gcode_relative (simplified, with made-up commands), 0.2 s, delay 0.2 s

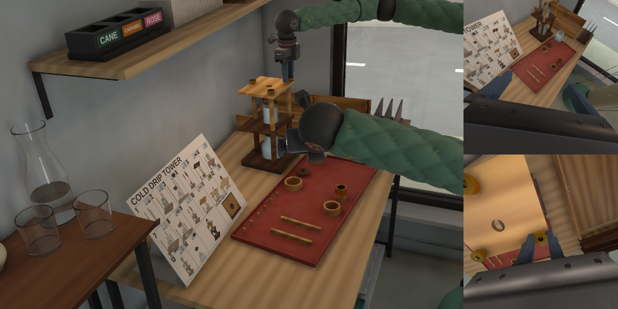R 873 -251 336, 0 0 -100, -44 -90 0, 26. L 760 486 431, 17 -75 -64, -97 -22 0, 110. Camera 710 1385 927, 21 -85 -49, -98 -20 -9

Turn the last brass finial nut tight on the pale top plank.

T1 G91 G1 X-0.1 Y0.4 Z-0.2 A0.0 B0.0 C-10.8 S9.6
T2 G91 G1 X0.1 Y-0.1 Z0.0
